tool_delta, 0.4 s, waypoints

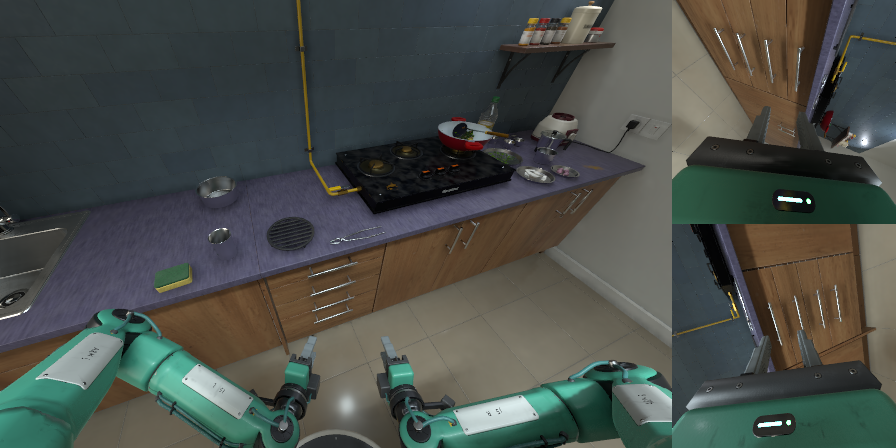R 128 655 241, -10 41 91, 4 91 -41, 40. L -63 654 241, 21 40 89, 5 -91 40, 40. Base. Head 0 42. Camera 1466, 0 67 74, 100 0 0

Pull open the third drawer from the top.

R500500500 L500500501500500500500 B513469621
